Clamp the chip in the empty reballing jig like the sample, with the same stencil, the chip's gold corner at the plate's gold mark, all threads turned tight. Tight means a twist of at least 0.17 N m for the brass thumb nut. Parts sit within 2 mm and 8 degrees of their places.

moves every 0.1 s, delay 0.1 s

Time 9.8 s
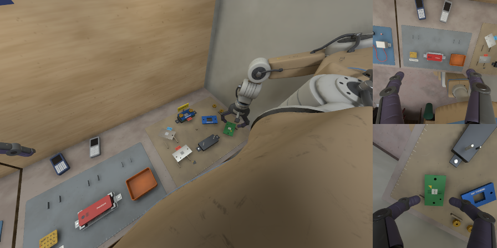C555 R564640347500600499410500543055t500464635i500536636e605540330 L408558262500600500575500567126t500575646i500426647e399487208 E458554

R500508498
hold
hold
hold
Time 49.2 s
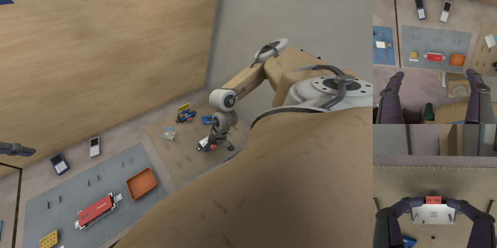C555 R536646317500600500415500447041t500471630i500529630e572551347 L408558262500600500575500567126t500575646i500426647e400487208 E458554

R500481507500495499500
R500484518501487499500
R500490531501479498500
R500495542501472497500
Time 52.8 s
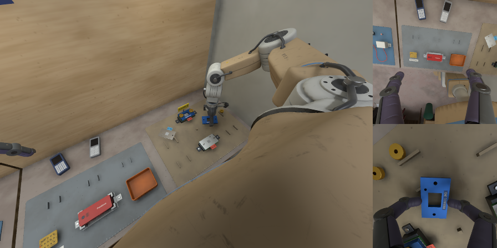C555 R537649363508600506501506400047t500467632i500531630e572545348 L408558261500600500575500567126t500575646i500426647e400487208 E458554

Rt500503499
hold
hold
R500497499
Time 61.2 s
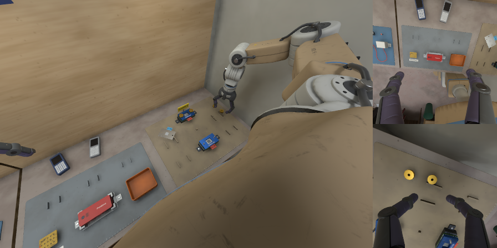C555 R557637376500600499579500438054t500459646i500529646e588539342 L408558261500600500575500567126t500575646i500426647e400487207 E458554

R506510511501497499500t500512500
R502510503t500501500i500498500
R500506499t500507498i500486497
R500502498t500502500i500499500
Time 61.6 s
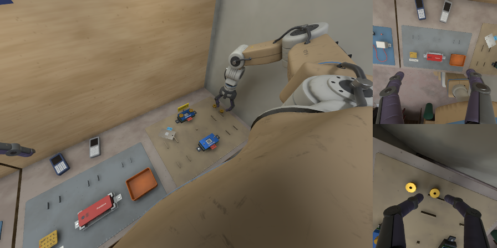C555 R559641380500600500580499440041t500467646i500525646e585540344 L408558261500600500575500567126t500575646i500426647e400487207 E458554

Rt500510498i500490497
Rt500502501i500506502
hold
Ri500507502
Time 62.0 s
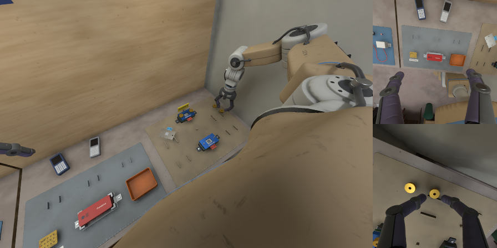C555 R559642380501600500580499440032t500474645i500522646e585540344 L408558261500600500575500567126t500575646i500426647e400487207 E458554

hold
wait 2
R500499499
R500501499
R500504498
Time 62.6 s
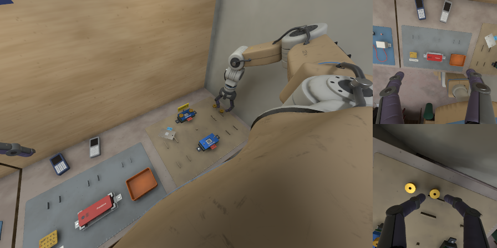C555 R559642380500600500580500440038t500472646i500527647e585541344 L408558261500600500575500567126t500575646i500426647e400487207 E458554

R500507498
R500509498
R500509499
R500506499
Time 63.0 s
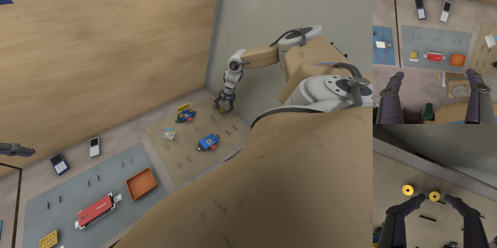C555 R558646380501600500580499440038t500472646i500527647e584542344 L408558261500600500575500567126t500575646i500426647e400487207 E458554

R499502498t500506500i500493500
Rt500502499i500497499
R500499498t500506498i500490497
Rt500510497i500484495
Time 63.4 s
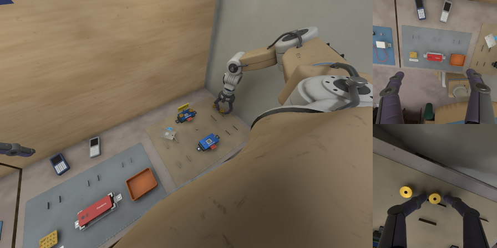C555 R559647380501600500580499440033t500476646i500525647e583543345 L408558261500600500575500567126t500575646i500426647e400487208 E458554

Rt500511497i500484495
Rt500508498
Rt500508498i500489497
hold
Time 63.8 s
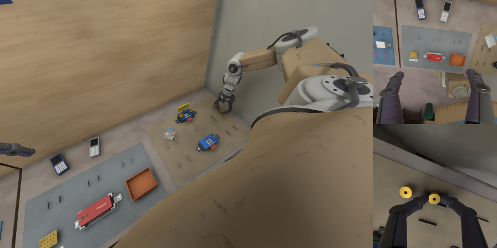C555 R558648380501600500580500440019t500481644i500517644e583543345 L408558261500600500575500567126t500575646i500426647e400487207 E458554

Rt500509498
Ri500487496
hold
hold
R500496499
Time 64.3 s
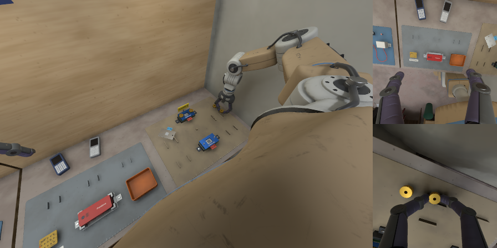C555 R558648380500600500580500440019t500481645i500517645e583543345 L408558261500600500575500567126t500575646i500426647e400487207 E458554

R500493499
R500486498t500510496i500486495
R499479496501498500500
R497476489500489500500
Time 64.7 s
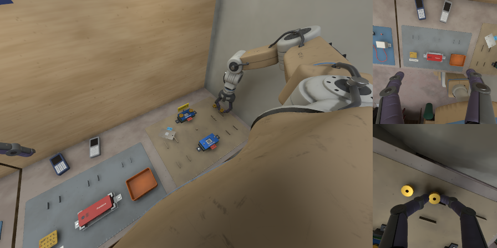C555 R558644380500600500580500441019t500481645i500517645e585541343 L408558261500600500575500567126t500575646i500426647e400487207 E458554

R493476481500479500500
R489482472500467500500
R487489464499457500500
R485494460499453500500
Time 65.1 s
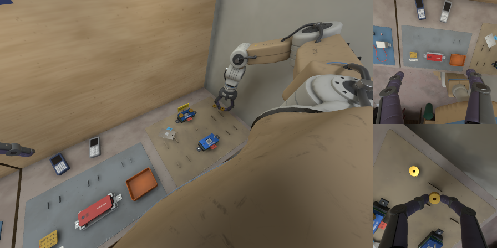C555 R555636372500600501595500468018t500482645i500517645e590538341 L408558261500600500575500567126t500575646i500426647e400487207 E458554

R484497459499451500500e503497499
R485499459499452500500e499497501
R485499459499452500500e496498503
R485498459500451500500
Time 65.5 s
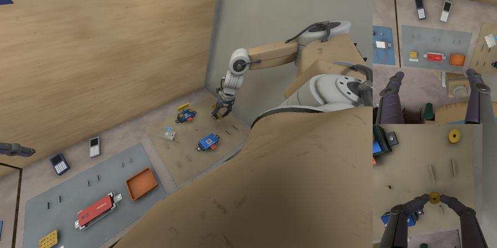C555 R548635353500600500588500547018t500482645i500517645e592537340 L408558261500600500575500567126t500575646i500426647e400487208 E458554

R485498459500451500500
R485499460499453500500
R486499464499458500500
R490499473499468500500
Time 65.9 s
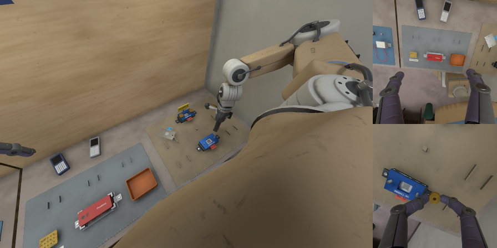C555 R542635338500600501541499591018t500482645i500517645e587538343 L408558261500600500575500567126t500575646i500426647e400487208 E458554

R494500483499480501500
R497502490499490501500
R499502496
R500501499
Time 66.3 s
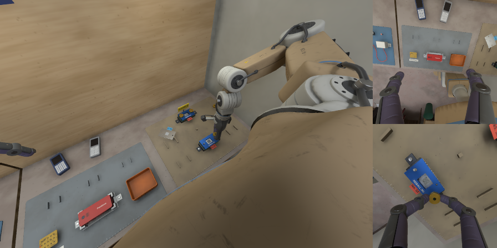C555 R539636330499600500508500600018t500482645i500517645e583539345 L408558262500600500575500567126t500575646i500426647e400487208 E458554

hold
hold
hold
hold
R500499498500503500500
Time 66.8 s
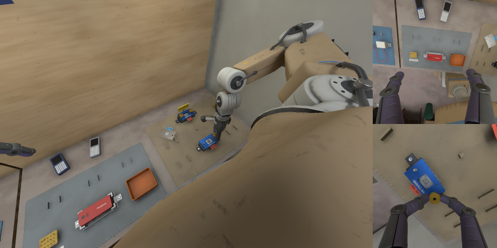C555 R539637330499600500508500600018t500482645i500517645e583539345 L408558262500600500575500567126t500575646i500426647e400487208 E458554

R501500498500506499500
R501501499500505499500
R500502499
R500502498501501500500
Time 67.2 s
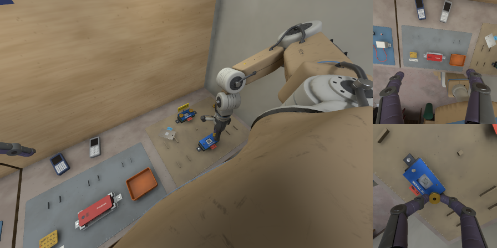C555 R539638330500600499514501599018t500482645i500517645e582540345 L408558262500600500575500567126t500575646i500426647e400487208 E458554

R500502498
R500501499
hold
hold
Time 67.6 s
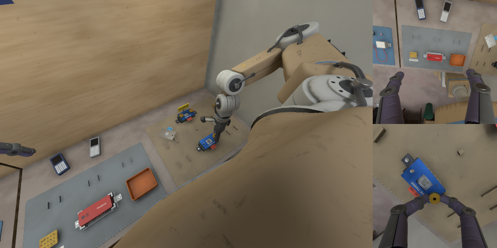C555 R539639330500600500515500599018t500482645i500517645e582541346 L408558261500600500575500567126t500575646i500426647e400487208 E458554

R500500498
R500501498t500509497i500487495
R500501499t500508498
R500500499500504500500
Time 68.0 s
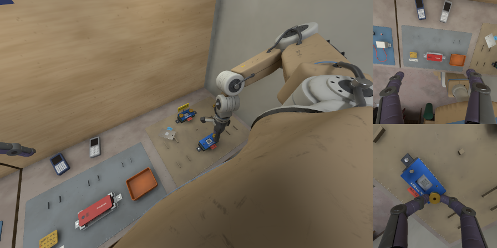C555 R539639330500600500515500599018t500482645i500517645e581541346 L408558262500600500575500567126t500575646i500426647e400487208 E458554

R500500499500524500500i500488496
R500500499500546500500
R501500498500556500500
R501500498500559500500
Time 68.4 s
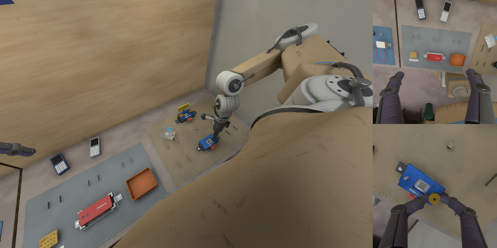C555 R539640330500600500548500588018t500482646i500517645e582541346 L408558262500600500575500567126t500575646i500426647e400487208 E458554

R500500498500560500500
R500500498501560500500
R500500498501559500500e497501501
R500500498500559500500
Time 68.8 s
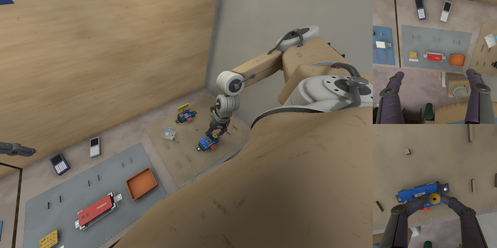C555 R539640330500600500600500507018t500482646i500517645e583542345 L408558262500600500575500567126t500575646i500426647e400487208 E458554

R500500498500558500500
R500500498500560500500
R500500498500560500500e496498502
R500500499500559500500
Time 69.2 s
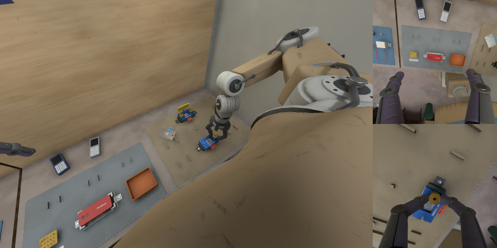C555 R539640330500600500577500436018t500482646i500517645e583543345 L408558262500600500575500567126t500575646i500426647e400487208 E458554

R499500499499559500500
R499500498499559500500
R500500499500560500500
R500500499500560500500
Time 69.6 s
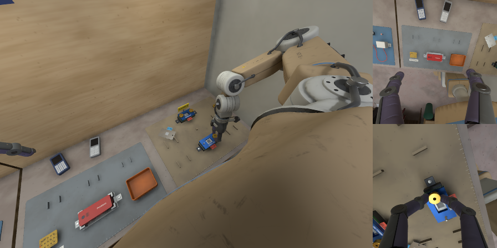C555 R539640330500600500489500401018t500482646i500517645e583543345 L408558262500600500575500567126t500575646i500426647e400487208 E458554

R500500499500559500500e496499501
R499500499500559499500
R499500499500559500500
R500500499500560500500
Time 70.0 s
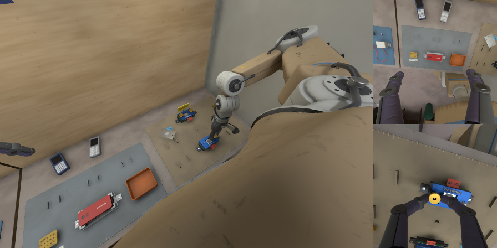C555 R539639330500600500423500436018t500482646i500517645e582542346 L408558262500600500575500567126t500575646i500426647e400487208 E458554

R500500499500559500500
R500500499500559500500
R500500499500560500500e500499501
R500500499500560500500
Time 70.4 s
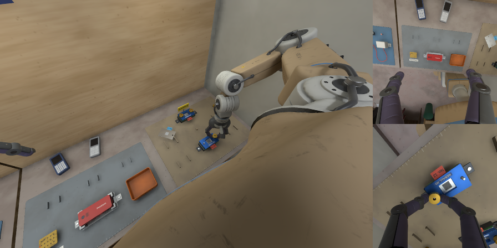C555 R539639330500600500402500518018t500482646i500516645e582543345 L408558262500600500575500567126t500575646i500426647e400487208 E458554

R500500499500559500500i500489496
R500500499500556501500
R500500499501534501500
R500500499501514500500
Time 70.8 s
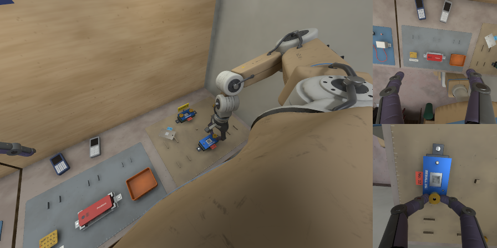C555 R539640330500600500456500590018t500482646i500517645e583544345 L408558262500600500575500567126t500575646i500426647e400487208 E458554

R500500499500503500500
hold
hold
Rt500506498i500492498
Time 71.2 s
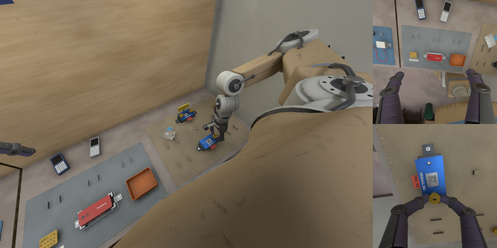C555 R539640330500600500461500592018t500482646i500517645e583544345 L408558262500600500575500567126t500575646i500426647e400487208 E458554

R500500499500495500500t500502499i500497499
R500499498500475500500t500499500i500501500
R500499498500454500500t500497500i500503500e496497502
R500499498500443500500t500496500i500503500
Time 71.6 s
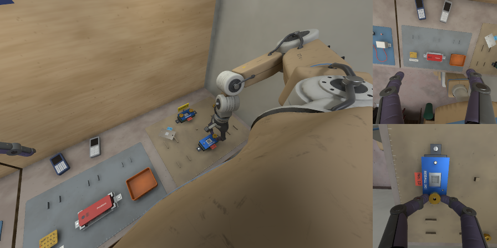C555 R539640330500600500431500572023t500480646i500519646e583543345 L408558262500600500575500567126t500575646i500426647e400487208 E458554

R500499498500441500500
R500499498500441500500i500502500
R500498499501440500500t500499500i500502500
R500498499501441500500i500503500e498499501
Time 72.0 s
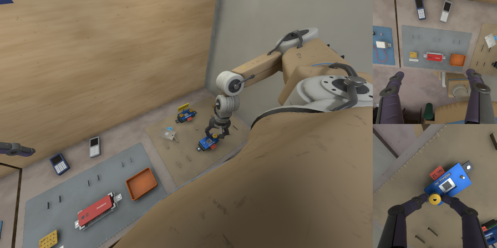C555 R539640330500600500400500491028t500477646i500521646e583543345 L408558261500600500575500567126t500575646i500426647e400487208 E458554

R500499499500441500500i500502501
R500499499500441500500
R500498498500440500500e497498501
R500498498500440500500
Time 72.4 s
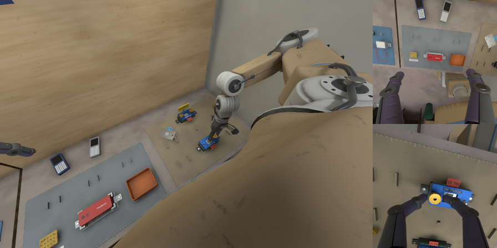C555 R539640330500600500436500423031t500476646i500523647e583543345 L408558262500600500575500567126t500575646i500426647e400487208 E458554

R500498499500441500500
R500499499500441500500
R500499499500441500500e497499501
R500499499501440500500
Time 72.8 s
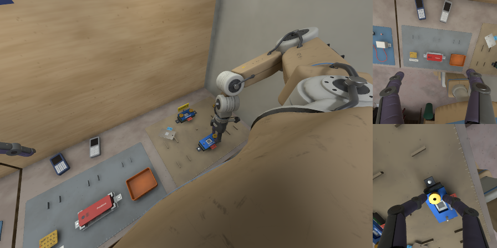C555 R539640330500600499520499402031t500476646i500523647e583543345 L408558262500600500575500567126t500575646i500426647e400487208 E458554

R500498499501441500500
R500498498500441500500
R500498498500442500500e498498501
R500499499500441500500
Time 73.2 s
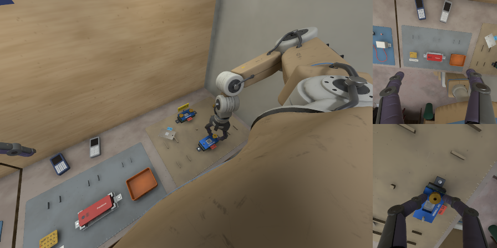C555 R539640330500600500589500454031t500476646i500523647e582543345 L408558262500600500575500567126t500575646i500426647e400487208 E458554

R500499499500440500500
R500498499500439500500
R500498499500441500500t500504500i500495500e498498501
R500499498500441500500
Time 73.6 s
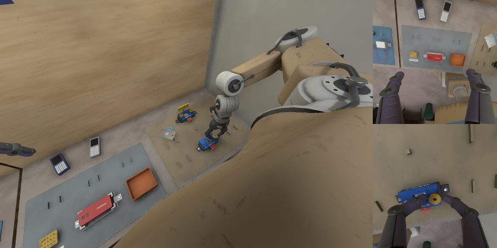C555 R539640330500600500586500551029t500477646i500523647e582542345 L408558262500600500575500567126t500575646i500426647e400487208 E458554

R500499499500441500500t500504500i500495500
R500498499500440501500t500504500i500496500e501497500
R500498499500446501500t500502500i500496499
R500498498500466500500t500504498i500492497
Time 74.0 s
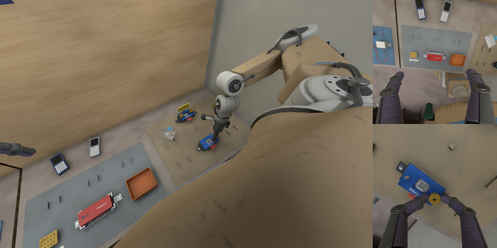C555 R539640330500600500526500596021t500481646i500518647e582542345 L408558262500600500575500567126t500575646i500426647e400487208 E458554

R500499498500492500500t500507497i500488495
R500499499500522500500
R500498499500546500500t500508498i500487496
R500498498500557500500
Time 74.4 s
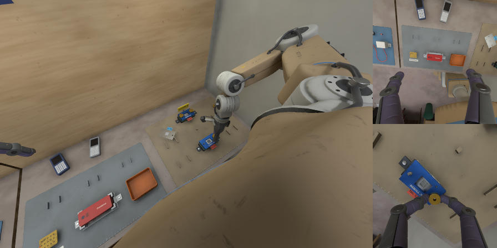C555 R539640330500600500531500595019t500482645i500517646e582542345 L408558261500600500575500567126t500575646i500426647e400487208 E458554

R500498498500560500500e498498501
R500498498500559500500
R500499499500560499500
R500499498500560499500
